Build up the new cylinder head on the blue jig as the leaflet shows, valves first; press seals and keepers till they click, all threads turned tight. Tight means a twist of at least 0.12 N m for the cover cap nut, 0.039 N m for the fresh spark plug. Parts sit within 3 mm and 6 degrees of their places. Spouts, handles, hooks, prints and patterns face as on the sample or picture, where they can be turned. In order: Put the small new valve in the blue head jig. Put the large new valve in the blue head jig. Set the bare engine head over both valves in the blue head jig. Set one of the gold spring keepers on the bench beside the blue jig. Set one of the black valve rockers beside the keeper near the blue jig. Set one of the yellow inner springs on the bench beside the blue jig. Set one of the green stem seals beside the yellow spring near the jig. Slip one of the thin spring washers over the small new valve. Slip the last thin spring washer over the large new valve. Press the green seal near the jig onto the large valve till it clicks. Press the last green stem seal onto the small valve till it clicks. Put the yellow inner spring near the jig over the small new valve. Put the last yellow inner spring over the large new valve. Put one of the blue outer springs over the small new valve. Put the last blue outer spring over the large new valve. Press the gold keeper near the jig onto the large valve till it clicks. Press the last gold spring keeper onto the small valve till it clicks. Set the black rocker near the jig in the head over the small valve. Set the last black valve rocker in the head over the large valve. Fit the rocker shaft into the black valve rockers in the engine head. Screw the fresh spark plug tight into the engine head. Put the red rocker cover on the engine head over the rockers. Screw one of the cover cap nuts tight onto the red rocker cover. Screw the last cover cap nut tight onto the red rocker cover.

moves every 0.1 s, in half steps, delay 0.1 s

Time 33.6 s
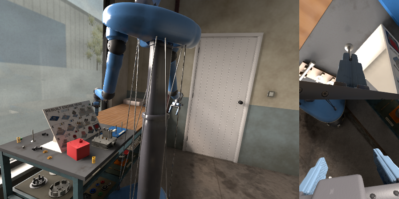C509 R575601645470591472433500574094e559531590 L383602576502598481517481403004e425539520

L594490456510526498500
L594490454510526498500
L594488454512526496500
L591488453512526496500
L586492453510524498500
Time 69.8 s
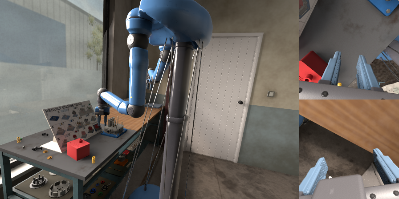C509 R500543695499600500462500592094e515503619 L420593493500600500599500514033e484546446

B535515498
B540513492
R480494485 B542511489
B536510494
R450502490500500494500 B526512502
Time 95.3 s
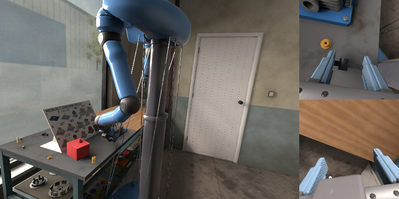C509 R484538705498600506469493595094e493494632 L440622499519580557595500469053e480533427

hold
hold
hold
hold
L509504516
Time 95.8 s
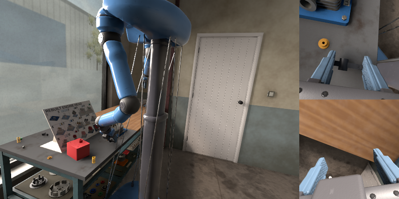C509 R484538705499600506469494595094e493494631 L441622499519580557595500469053e480533426

L509504518498500499500
hold
hold
hold
hold
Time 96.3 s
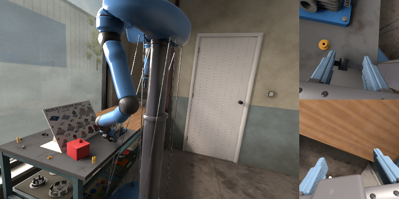C509 R484538705499600506469494595094e493494631 L441622499518580558595500469053e480533426

L511512512
L511520510496500499500
L509522510
L509520510496500501510
hold
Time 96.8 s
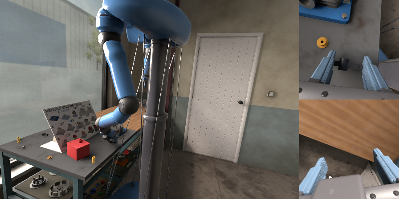C509 R484538705499600506469494595094e493494631 L441625499519580557595500470053e479533427

hold
L508506513
hold
hold
hold
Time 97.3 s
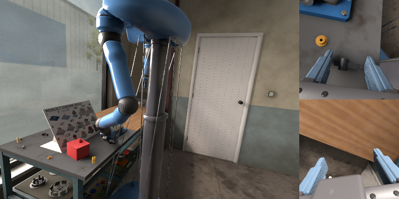C509 R484538705499600506469494595094e493494631 L441626499518580557595500470063e479534426

hold
hold
hold
hold
L510488514
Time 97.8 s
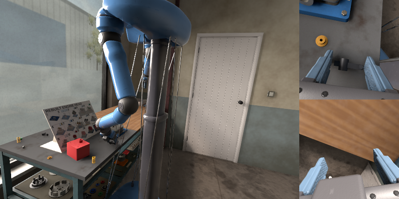C509 R484538705499600506469494595094e493494631 L441626499518580557595500470063e479534426

L508468515496500499469
L501448517
L489432520494498498500
L463428523491494501500
L436430527489490502500
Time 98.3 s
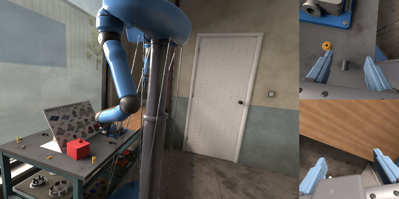C509 R484538705499600506469494595094e493494631 L440614499518581556595500470055e481531424

L419434528489488502500
L413438526490488505500
L410440522490488505500
L409440520490488505500
L410438518492488504500
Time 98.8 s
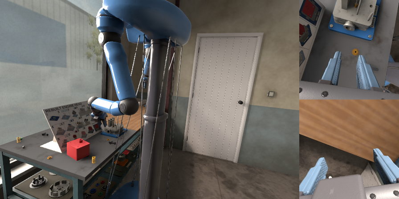C509 R484538705499600506469494595094e493494631 L418595504508586551598502480032e477537434

L411438514494488504500
L410438510494488504500
L409438507496488505500
L406438502499488504500
L406440496501490504500
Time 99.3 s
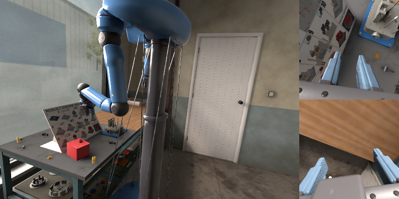C509 R484538705499600506469494595094e493494631 L394576506499588547599506491032e462544449

L406444492503490503500
L405448489503490503500
L402452484506490502500
L401456481508490503500
L396466478508490501500
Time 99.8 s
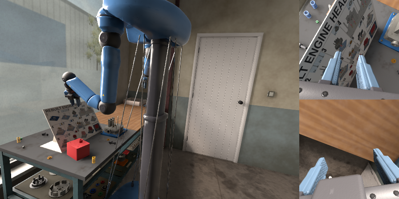C509 R484538705498600506469494595094e493494631 L368560502491586550600509501032e441546459

L394474477508490501500
L392484476509490499500
L392494476509490499500
L392502476509490499500
L392506476509488499500
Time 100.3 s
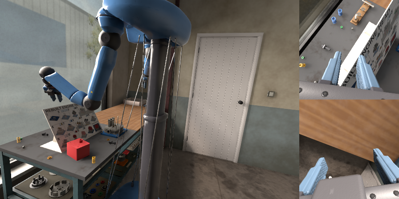C509 R484538705499600506469494595094e493494631 L339553495487581557599508511032e418542461

L392510476509490499500
L393512474509490499500
L393512474509490499500
L393512474509490499500
L396510477509492499500
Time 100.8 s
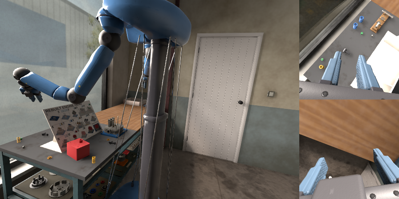C509 R484538705498600506469494595094e493494631 L310555486483576562598504521032e397532458

L404510478507492498500
L422512482504492499500
L439514488504494499500
L460516495
L477516501502498501500
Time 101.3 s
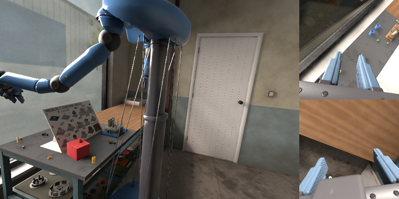C509 R484538705499600506469494595094e493494631 L287557480481572567596501527032e378517454

L490512503
L497506503
hold
hold
hold
hold
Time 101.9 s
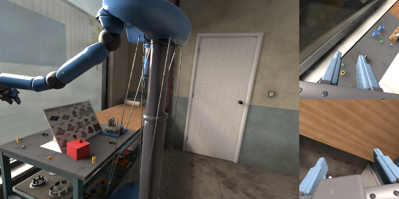C509 R484538705499600506469494595094e493494631 L283559479480571567596501528032e375513453

hold
L501504503
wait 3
R502578482 L499504504
R502586482e498570468 L499512504e494498473
R501596484e498580468 L501522504e495512471
R501606484e498590468 L501532503e497524472
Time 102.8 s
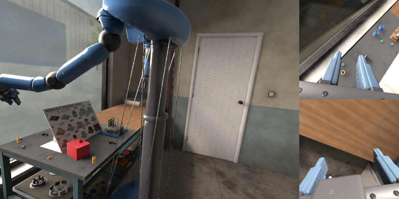C509 R484540705498600506469493595094e493495631 L283561478480571567596501528032e375514453

R499612483e498598468 L501540504e494528473
R499620483e499604466 L501550504e494530473
R501624484478500497500e499606466 L501554504e494530473
R501618484e499604466 L499548504e494530473
R501614484e498600468 L501546504e494530473
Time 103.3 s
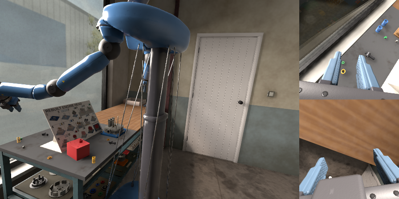C509 R484552706499600507469493595094e493506631 L283573479480571567596501528032e375524453

R503608484e500598468 L501542503e494532473
R503606486e500598468 L501542503e496532473
R501608485479500499500e500600468 L501544504e494532473
R500608487e498600468 L501546504e494530475
R502608488480500497500e498598468 L501546504e494532475
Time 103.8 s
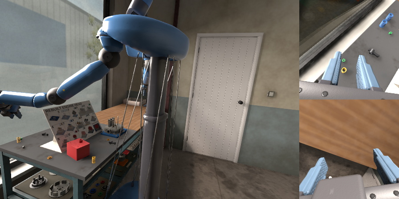C509 R484563706498600506469493595094e493517631 L283585479480571567596501528032e375535452

R502602488e498596470 L501542504e496532475
R500602487e498596470 L501542503e496532475
R499602489e498596470 L501544503e496532475
R501600490482500498500e499596470 L501544503e496532475
R501596490e499596470 L501542504e496532475
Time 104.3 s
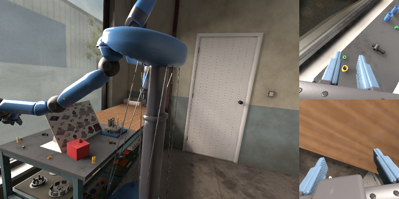C509 R484574706499600506469494595094e493529631 L283596478480571567596501528032e375547452

R501598490e499596470 L501542504e496532475
R501598492484500499500e499594470 L501546504e496532475
R500594494e499592472 L501544503e496532475
R500594494e499592472 L501544503e496532475
R501590492e499590472 L501540504e495534477
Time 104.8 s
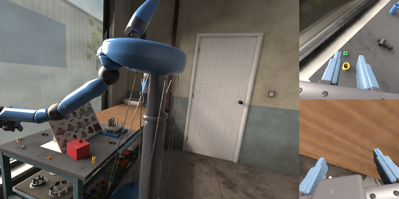C509 R484586706498600506469493595094e493541631 L283607478480571567596501528032e375558452

R501582492e498588474 L501534504e495534477
R500572494e498578474 L501524503e497526478
R501560496486500497500 L501514503e495508477
hold
hold
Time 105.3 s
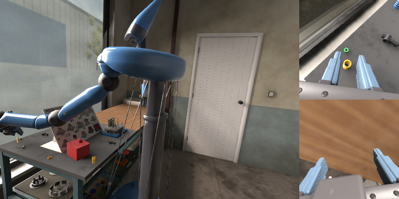C509 R484593705499600506469494595094e493550631 L283614479480571567596501528032e375567452

hold
hold
R499548496 L499516510
L497530516501500498500
L499534515
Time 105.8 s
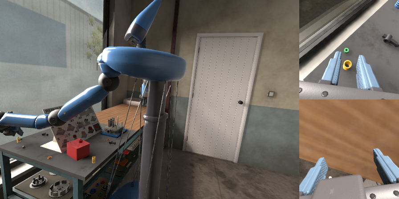C509 R484593705499600506469494595094e493550631 L283616479480571567596501528032e375567452

L502532507
L501526503
L501520503
L501512503
hold
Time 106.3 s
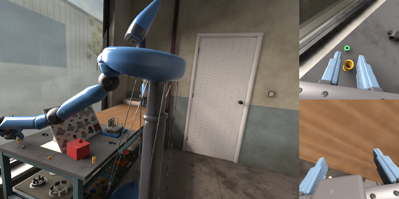C509 R484593705499600506469494595094e493550631 L283622480480571568596500528032e373565453

hold
L503502503500500500468
hold
hold
hold
hold
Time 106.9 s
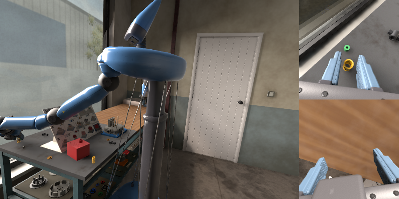C509 R484593705499600506469494595094e493550631 L283622480480571568596500528025e373565453

hold
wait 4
L501502503
hold
hold
L503486503
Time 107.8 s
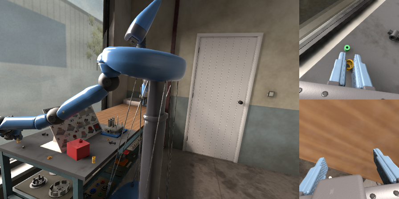C509 R484593705499600506469494595094e493550631 L283622480480571568596500528016e373565453

L505468504
L518448510502502501500
L534432518504504501500
L549422525505506504500
L557416532507508504500
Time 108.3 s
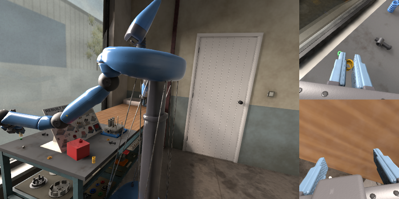C509 R484593705499600506469494595094e493550631 L288609482480569569596501527016e378571453

L562418536507508504500
L563420538506510506500
L563422545506510506500
L564422549505508504500
L562426553505508504500
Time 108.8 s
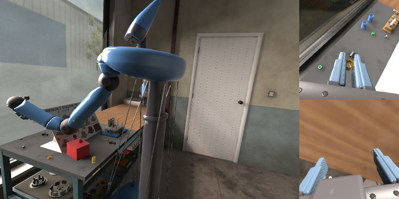C509 R484593705499600506469494595094e493550631 L305586491481564574598506520016e388581456

L563430557504510506500
L563434564504508508500
L564438568504508506500
L562444572503508505500
L561448576500508506500
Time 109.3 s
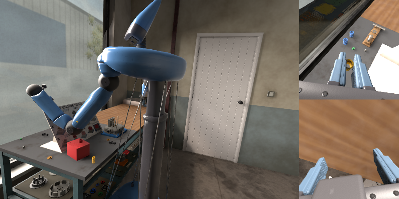C509 R484593705499600506469494595094e493550631 L323566506482560578598511514016e393584462

L560454577500506506500
L562458580501506504500
L564462581501506504500
L563466582500506506500
L565472583500504506500
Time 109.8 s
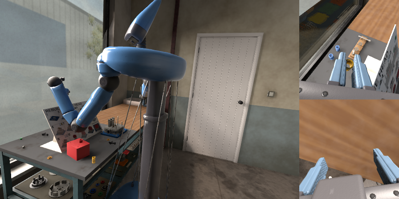C509 R484593705499600506469494595094e493551631 L341553527482559579598517509016e395584473

L567478582500504506500
L573488577500506506500
L578496575498506506500
L583508568496506505500
L586522559496508505500
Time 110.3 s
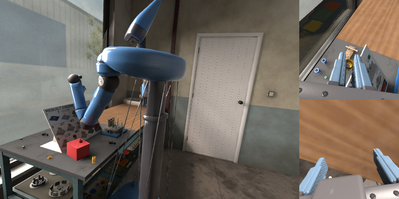C509 R484593705499600506469494595094e493551631 L362549547482559579597524504016e403585486

L586540544492508504500
L587556531489510501500
L582570513488512498500
L578578495487514496500
L570582479487516494500
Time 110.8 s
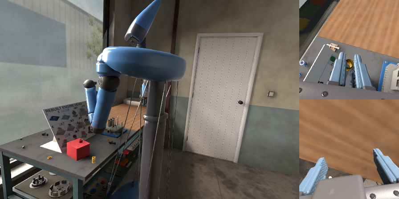C509 R484593706499600506469494595094e493551631 L386562555488566574596526493016e419592487

L563586469488516492500
L558586458491518490500
L554586453494518487500
L549584449494518485500
L548584445494518485500
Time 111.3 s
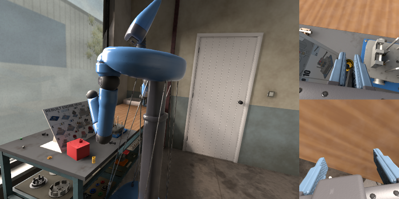C509 R484593705499600506469494595094e493550631 L403585543506572569596516475016e436599469

L545584443496518488500
L543584443496518488500
L538582445498518487500
L533578452498516487500
L525568462499512491500
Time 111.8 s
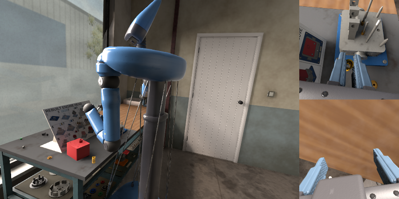C509 R484593705499600506469494595094e493550630 L415607526526572565591504459016e454600450

L518556472498508493500
L511544485497506495500
L504532493
L500518500
hold
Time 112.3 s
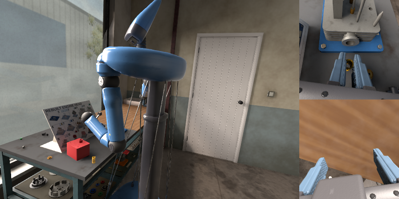C509 R484593705499600506469494595094e493550631 L419618520533571563589500454016e463598446

hold
L497504503
L497506503
L497512503
L497520503
L499522504
L499520502500500500511
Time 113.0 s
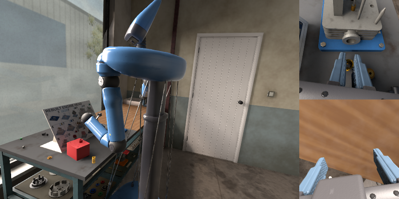C509 R484593705499600506469494595094e493551631 L419620520533571563589500454016e463598445

L497514501
hold
L498504506
hold
hold
